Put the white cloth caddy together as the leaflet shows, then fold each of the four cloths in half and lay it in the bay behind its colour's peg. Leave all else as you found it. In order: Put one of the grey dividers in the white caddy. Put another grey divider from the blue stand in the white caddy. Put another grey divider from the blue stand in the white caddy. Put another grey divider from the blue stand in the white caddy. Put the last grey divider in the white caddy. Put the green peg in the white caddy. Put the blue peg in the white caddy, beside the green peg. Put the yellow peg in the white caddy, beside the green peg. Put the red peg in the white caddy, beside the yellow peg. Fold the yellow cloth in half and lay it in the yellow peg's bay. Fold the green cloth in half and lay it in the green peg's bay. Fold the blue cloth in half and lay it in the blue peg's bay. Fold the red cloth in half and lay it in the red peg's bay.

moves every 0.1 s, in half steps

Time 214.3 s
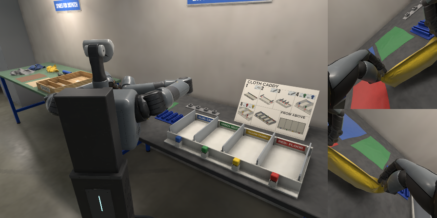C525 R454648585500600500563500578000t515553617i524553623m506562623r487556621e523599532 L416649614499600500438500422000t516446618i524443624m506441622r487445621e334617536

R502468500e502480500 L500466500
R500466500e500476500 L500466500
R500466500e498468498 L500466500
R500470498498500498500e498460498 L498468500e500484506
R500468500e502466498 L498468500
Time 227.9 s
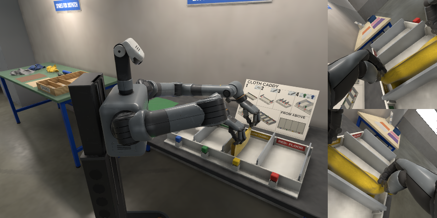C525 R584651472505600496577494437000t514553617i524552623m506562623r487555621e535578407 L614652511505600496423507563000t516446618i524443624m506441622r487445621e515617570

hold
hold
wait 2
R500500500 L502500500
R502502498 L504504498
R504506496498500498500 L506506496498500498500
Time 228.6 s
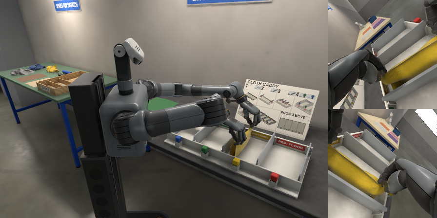C525 R585651472506600495577493437000t514553617i524552623m506562623r487555621e535579408 L614652511506600496423507563000t516446618i524443624m506441622r487445621e515618569

R506508494 L506506494
R506508494498500498500 L506506496498500498500
R506508494 L506508496498500498500
R504508496498500498500 L506508496498500498500
R504506496 L506508496
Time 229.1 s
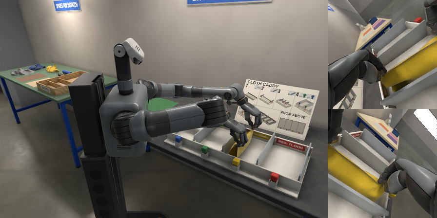C525 R587654471507600493577490437000t514553617i524552623m506562623r487555621e535580408 L616654509507600493423510563000t516446618i524443624m506441622r487445621e515619568

R506506496498500498500 L506508496498500496500
R506508494498500496500 L506506494
R504508494 L504508494498500498500
R504508494498500498500 L506508494
R506508494498500498500 L506508496498500498500
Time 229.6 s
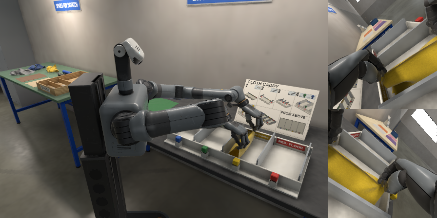C525 R588656469510599492577487437000t514553617i524552623m506562623r487555621e535581408 L618657508509599492423512563000t516446618i524443624m506441622r487445621e516621567

R506508496498500498500 L506506496
R506506496498500498500 L506508496498498498500
R506506496e500498506 L506506494498500496500
R506508494498500498500 L506508494
R504508494498500496500 L506508496498500498500
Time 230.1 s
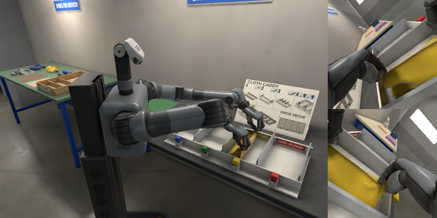C525 R590658468512599490577485438000t514553617i524552623m506562623r487555621e535581409 L619659506512599490424515563000t516446618i524443624m506441622r487445621e516623566

R504508494 L506508496498500496500
R506506496500500498500 L506508496
R506506496498500498500 L506506496498500498500
R504508496498500496500 L506506494498500498500
R504508494498500496500 L504508494498500498500e502500498
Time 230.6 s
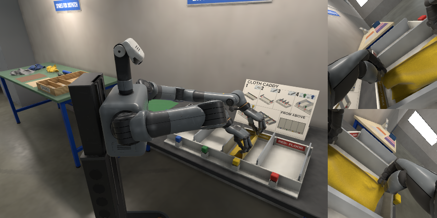C525 R592660466514598488576482438000t514553617i524552623m506562623r487555621e536583409 L621661505514598488424518563000t516446618i524443624m506441622r487445621e517624564

R506508494498500498500 L506508496498498496500
R506506496498500498500 L506506496498498496500
R504506496498500498500 L506508496498500498500
R506506494498500498500 L506508496498500498500
R506508494498500498500 L506506494498500498500
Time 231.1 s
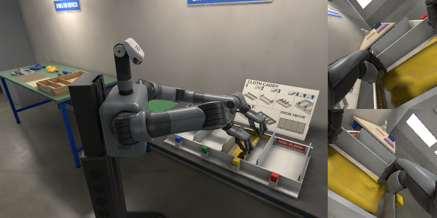C525 R593662465516598487576479438000t514553617i524552623m506562623r487555621e536584410 L623663503516598487424521562000t516446618i524443624m506441622r487445621e517625563

R506508494498500496500 L506506494498500496500
R504508496 L506506494
R504508496498500498500 L504508496498500498500
R506506496498500498500 L506508496498500498500
R506506494498500498500 L506508496498500498500
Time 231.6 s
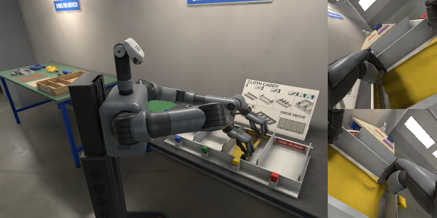C525 R595664464519597485575476439000t514553617i524552623m506562623r487555621e536585410 L625665502519597485425524561000t516446618i524443624m506441622r487445621e517626562

R506508494498500498500 L506506494498500496500
R506508494498500496500 L506508494
R504506496 L506508496498500498500
R504506496498500498500 L506508496498500498500
R506508496498500498500 L504508496498500498500
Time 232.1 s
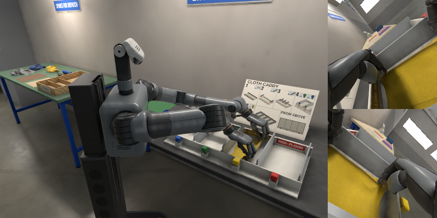C525 R597666462521596483575473439000t514553617i524552623m506562623r487555621e536587411 L627667501521596483425527561000t516446618i524443624m506441622r487445621e518628560

R506508494498500498500 L506508496498500498500
R506506494498500498500 L506506494498500496500
R506506494498500496500 L506506494498500496500
R504508494 L506508496498500498500
R504508496498500498500 L506508496498500498500
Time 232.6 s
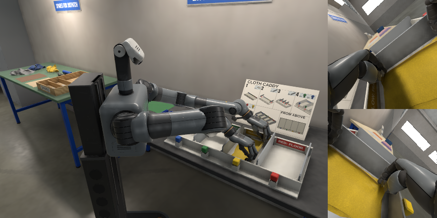C525 R599668461523595481574470440000t514553617i524552623m506562623r487555621e536588411 L628669499523595481426530560000t516446618i524443624m506441622r487445621e518629558

R504506498 L504504496
hold
hold
Rm500493497
Rt506509495i499490495m500495498r500502500 Lt504490494i499514494m500501500r500498500
Rt502492503i500503500m500499500r499508500 Lt502508502i500503498m500497501r499493500
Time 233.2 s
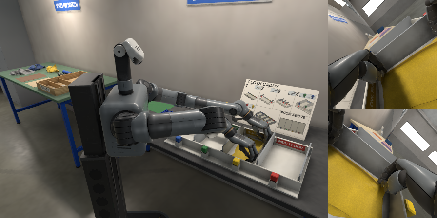C525 R599669460524595480574469440000t514552617i524552623m506562623r487556621e537589411 L629670499524595481426531560000t516446618i524443624m506441622r487444621e518630558

Rt503477506i501513502m500504501r499511500 Lt500524505i501492500m500492502r499489500
Rt503475506i501514501m500506501 Lt500526505i501490500m500492502
Rm500505501r499506500 Lt500520504
Li500496501r500498500
hold
